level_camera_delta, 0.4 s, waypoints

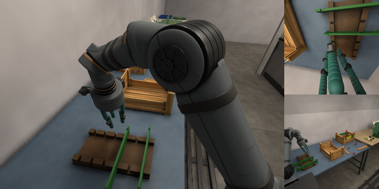R -94 432 443, 4 96 28, 49 23 -84, 40. Base. Camera 1361, 2 56 83, 100 -3 0

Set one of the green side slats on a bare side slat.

R557508473518457479500 B500500500
